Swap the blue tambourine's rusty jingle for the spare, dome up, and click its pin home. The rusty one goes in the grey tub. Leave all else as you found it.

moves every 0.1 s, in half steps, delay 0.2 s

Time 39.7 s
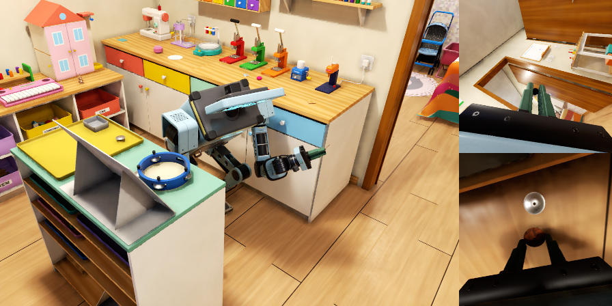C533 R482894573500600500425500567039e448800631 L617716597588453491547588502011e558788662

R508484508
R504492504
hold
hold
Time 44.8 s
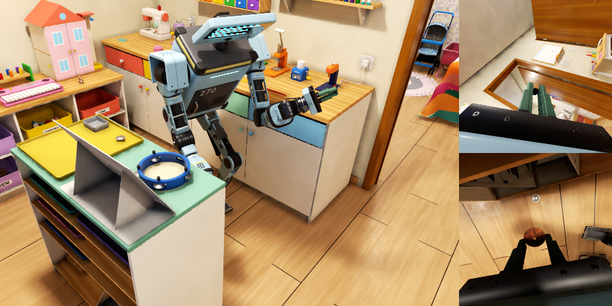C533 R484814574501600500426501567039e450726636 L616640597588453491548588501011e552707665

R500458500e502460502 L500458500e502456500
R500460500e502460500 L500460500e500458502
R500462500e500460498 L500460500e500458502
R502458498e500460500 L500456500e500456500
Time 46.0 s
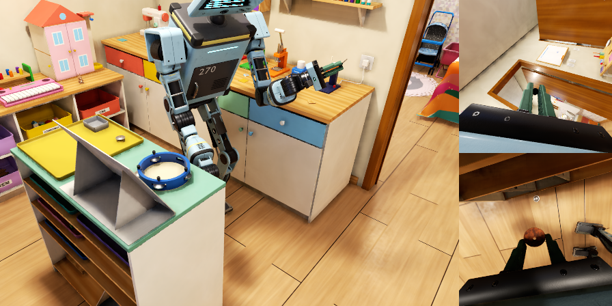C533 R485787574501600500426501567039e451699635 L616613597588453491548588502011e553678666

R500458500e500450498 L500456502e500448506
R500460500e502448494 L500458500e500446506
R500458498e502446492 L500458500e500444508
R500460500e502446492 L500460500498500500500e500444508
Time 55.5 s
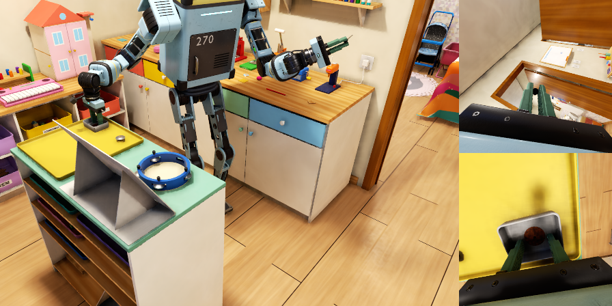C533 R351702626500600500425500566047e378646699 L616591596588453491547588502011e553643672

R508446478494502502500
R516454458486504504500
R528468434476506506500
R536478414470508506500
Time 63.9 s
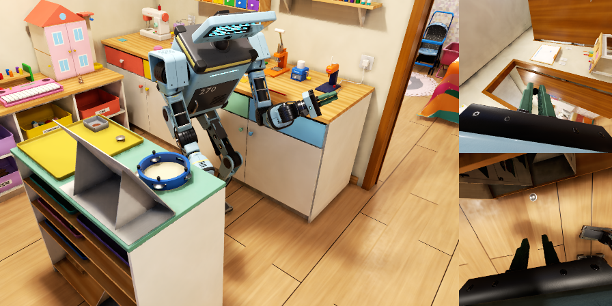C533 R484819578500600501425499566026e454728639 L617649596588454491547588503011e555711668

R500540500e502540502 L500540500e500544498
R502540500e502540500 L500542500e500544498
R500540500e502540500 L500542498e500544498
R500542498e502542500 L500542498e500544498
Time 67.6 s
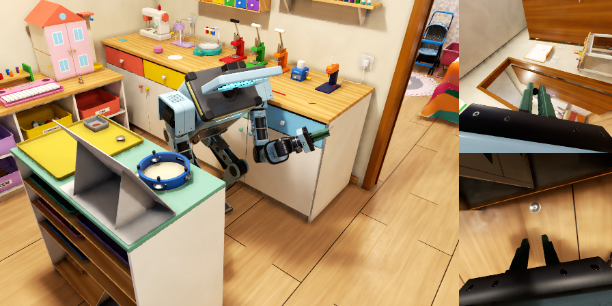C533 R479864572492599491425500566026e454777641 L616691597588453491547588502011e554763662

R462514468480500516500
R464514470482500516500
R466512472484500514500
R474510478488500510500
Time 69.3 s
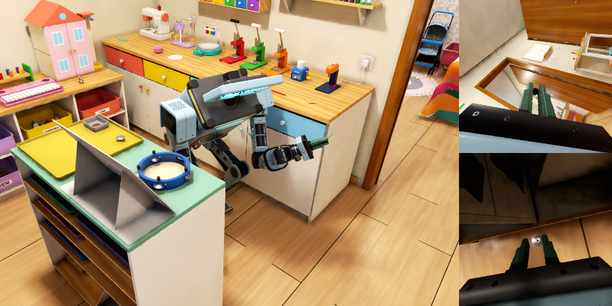C533 R466881561473591470425500566026e451788635 L617704596588453491547588502011e553776661

R502538498e492536492 L498536502e498538498
R502538500e498532494 L498536502e498538500
R500536500e500530494 L500536502e496534502
R500530500e500526498 L500528502e496528500
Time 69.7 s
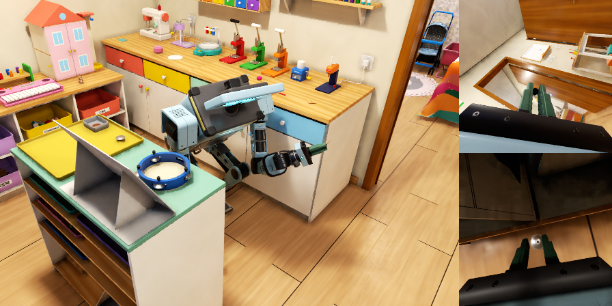C533 R466890560473591470425500566026e449796633 L617712596588453491547588502011e552784661

R500518500e500516498 L498518500e496518500
R500506500 L498508500e498506502
R498502500 Le498500502
hold
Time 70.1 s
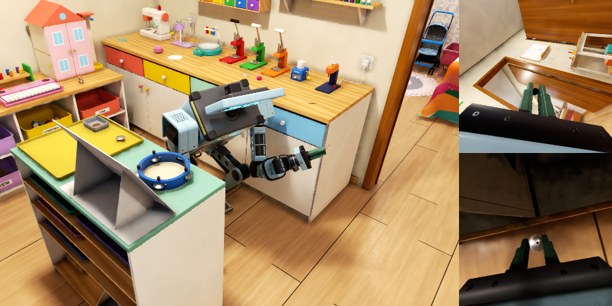C533 R466894561473591470425500566026e449800633 L616716596588453491547588502011e552788661

hold
R498504496498500502500
R494508494496500502500
R490514490494500504500
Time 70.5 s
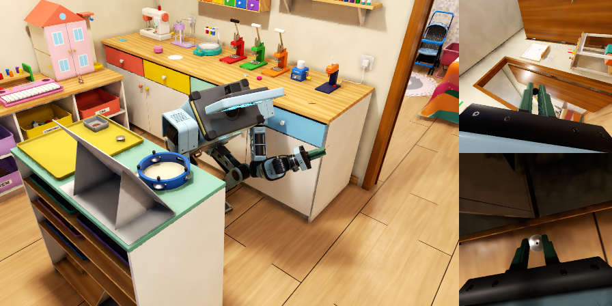C533 R466894560473591469425500566026e449800632 L616716597588453491547588502011e551788661

R488518486494500506500
R490518486494500504500
R490518490496500504500
R492516492
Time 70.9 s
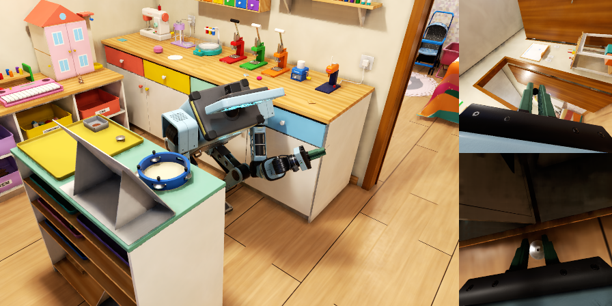C533 R463898558470589465425500566026e450800628 L616716596588453491547588502011e551788661

R496514496
R498510498
R500508500
hold
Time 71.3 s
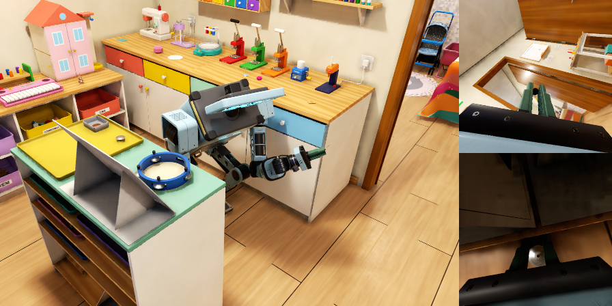C533 R462901556468588465425500566026e451800625 L616716597588453491547588502011e551788661

R500506500
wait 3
R502504500
R504504504500500498500
R508504508502500496500
R514504516506500494500
R520504524510500492500
R520504526510500490500
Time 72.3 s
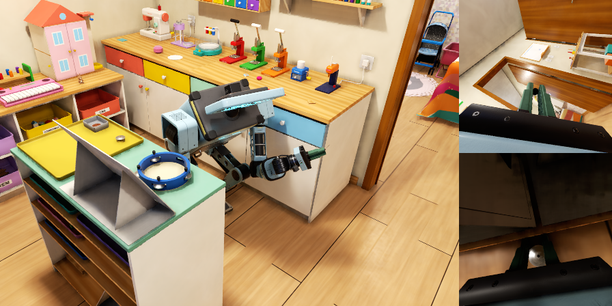C533 R463901557469589465425500566026e451800626 L616716597588453491547588502011e551788661

R522504524510500490500
R522504524510500490500
R520504524510500490500
R520504524510500490500
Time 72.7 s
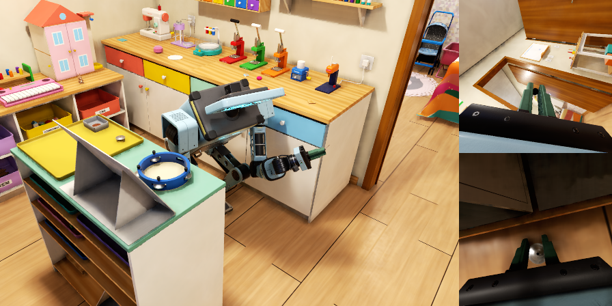C533 R467901561475592471425500566026e452800628 L616716597588453491547588502011e551788661

R520504524510500492500
R518502522510502492500
R514500516510502492500
R508492510508500494500
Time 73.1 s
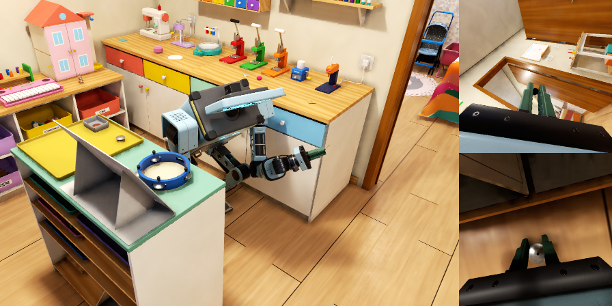C533 R472901567481596478425500566026e452800631 L616716597588453491547588502011e551788661

R506484506508500492528
R510478510510500490500
R516476518514500488500
R522478524516500484500
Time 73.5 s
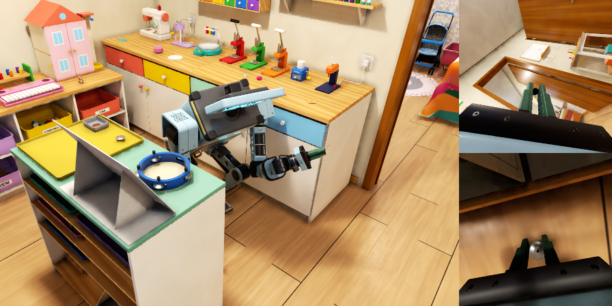C533 R474899569487598485425500567034e451800633 L616716597588453491547588502011e551788661

R522480526516500484500
R518484520514500488500
R514490512510500494500
R506496506
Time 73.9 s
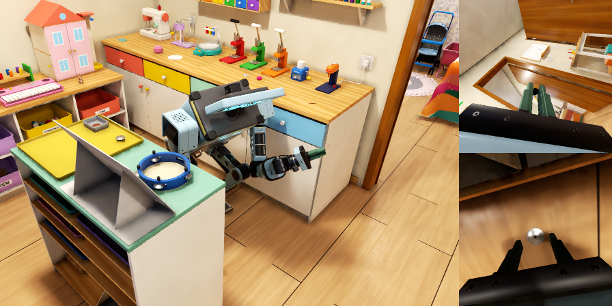C533 R478894575498600496425501566054e450799636 L616716597588453491547588502011e551788661

R502500502500500498500
hold
hold
hold
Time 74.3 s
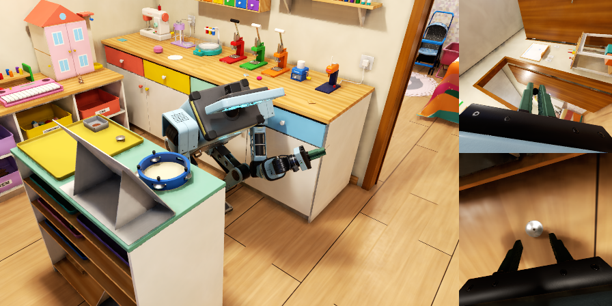C533 R480893576500600499425501566054e450799636 L616716597588453491547588502011e551788661

R498506498500500500496
R496512496
R492522492
R492528490
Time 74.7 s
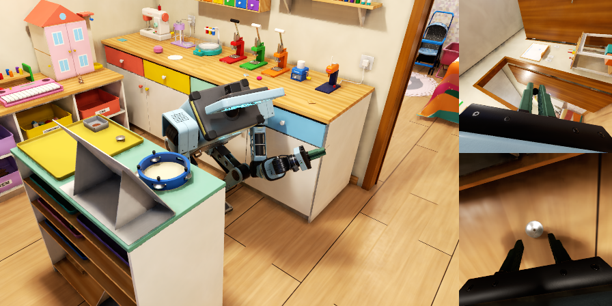C533 R479895575500600499425501566050e450800635 L616716597588453491547588502011e551788661

R492528492
R496524494
R498518496
R498514498
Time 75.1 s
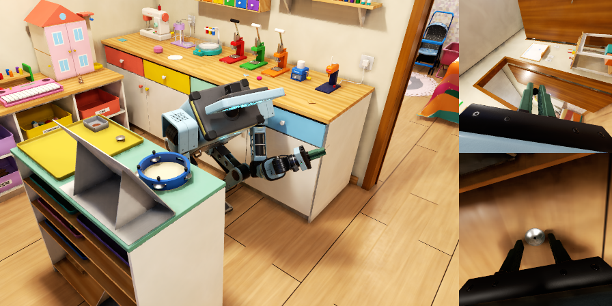C533 R478901574500600499425501567050e451800630 L616716597588453491547588502011e551788661

R500508498
R500506500
R500506500500500500500
hold
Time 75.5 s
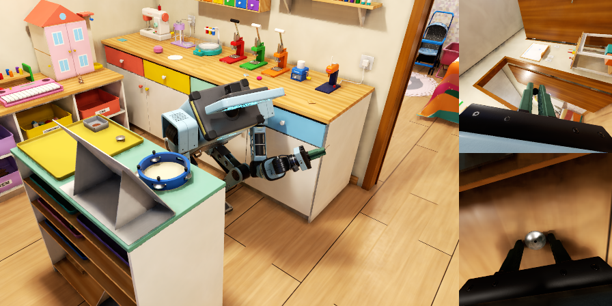C533 R477902573500600500425500567050e451800629 L616716597588453491547588502011e551788661

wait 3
R500504500
R500502500500500500486
hold
hold
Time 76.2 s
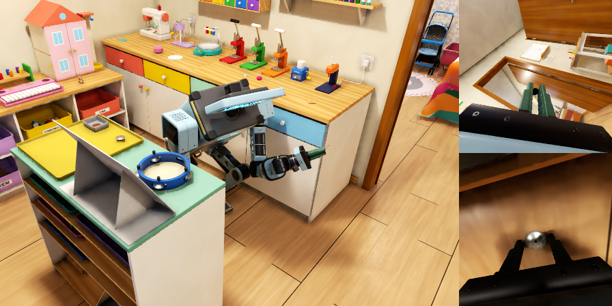C533 R478902573500600500425500567049e451800629 L616716597588453491547588502011e551788661

hold
R498502502500500500492
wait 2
R498500502
R498498502
R500492500
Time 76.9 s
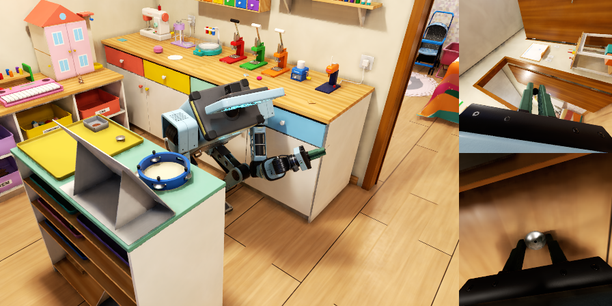C533 R478902573500600500425500567042e451800629 L616716597588453491547588502011e551788661

R504486500
R510478498
R516470498
R522468498
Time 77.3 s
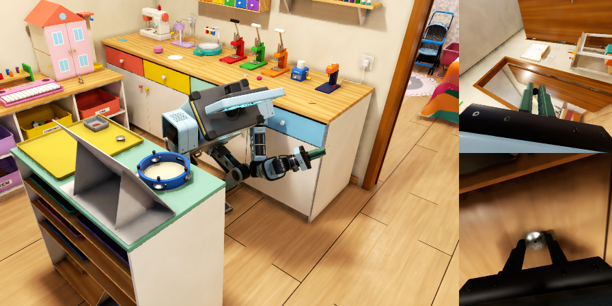C533 R478899573500600500425500567042e451800631 L616716596588453491547588502011e551788661

R524472498
R518478498
R510488498
R506496498
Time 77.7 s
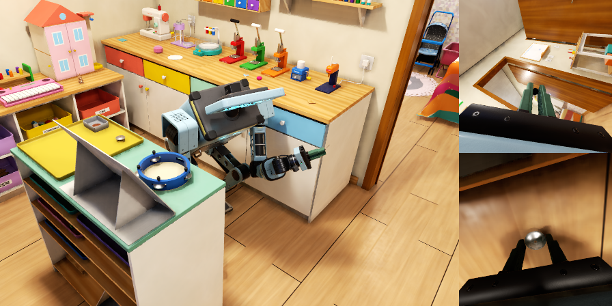C533 R483893573500600500425500567042e453799633 L616716597588453491547588502011e551788661

R502498500
hold
hold
hold
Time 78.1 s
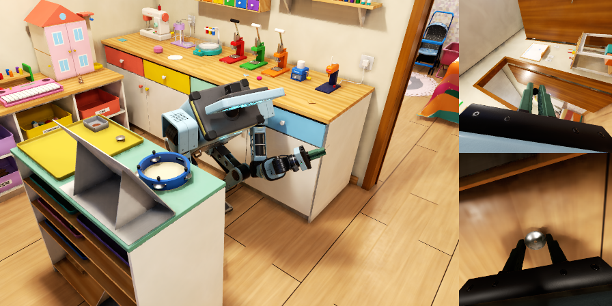C533 R483892573500600500425500567042e453799633 L616716597588453491547588502011e551788661

R500508500
R500516500
R500524500
R500532498
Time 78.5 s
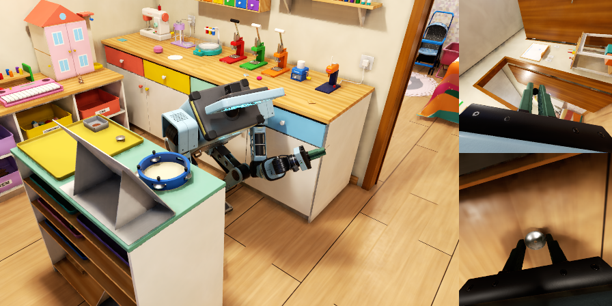C533 R483894573500600500425500567042e453799632 L616716597588453491547588502011e551788661

R498534498
R498528500
R500518500
R500510500500500500514
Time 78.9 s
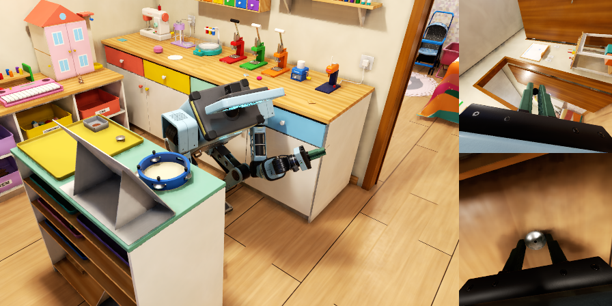C533 R483901573500600500425500567042e455799628 L616716596588453491547588502011e551788661

R500504500498500500507
hold
hold
hold
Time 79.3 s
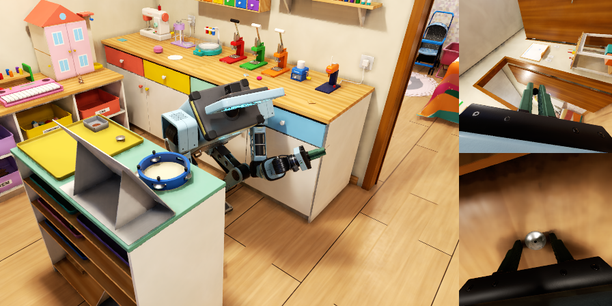C533 R483902573499600499425500567049e455799627 L616716597588453491547588502011e551788661

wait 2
R500500500500496500500
R500498500500490500500
R500498500500482500500
R500500500500472500500
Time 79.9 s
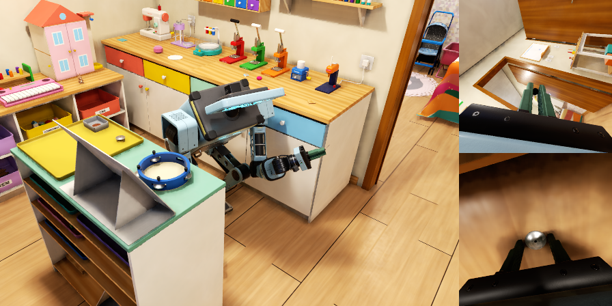C533 R483902573500600499423500564049e455799627 L616716596588453491547588502011e551788661

R500500500502466500500
R498500500502466500500
R500500500500470500500
R500502502500476500500
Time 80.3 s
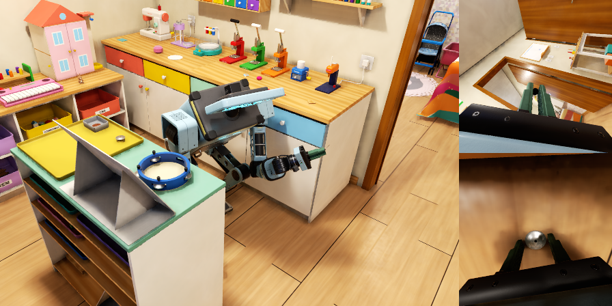C533 R483902572500600500410500544049e452800625 L616716596588453491547588502011e551788661

R500502500500486500500
R500502498500494500500
hold
R500502500
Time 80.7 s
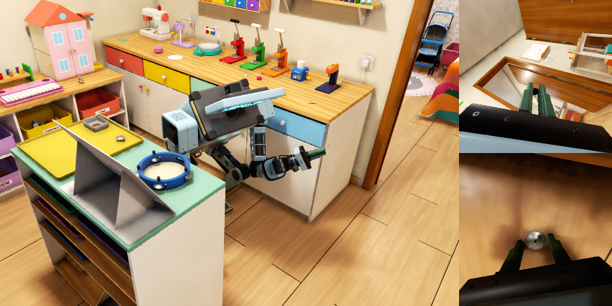C533 R483902573500600500406500533048e451800625 L616716597588453491547588502011e551788661

hold
hold
hold
R500502500500500500487
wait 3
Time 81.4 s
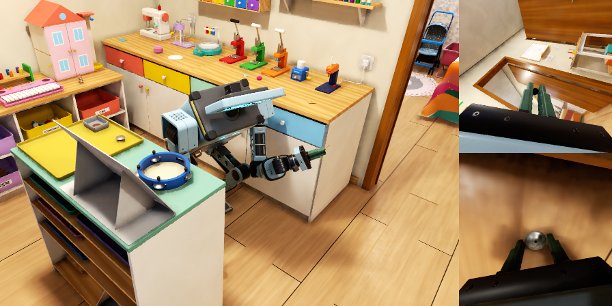C533 R483902572500600500405500533039e451800624 L616716597588453491547588502011e551788661

R500502502500500500496
hold
hold
hold
R500500502
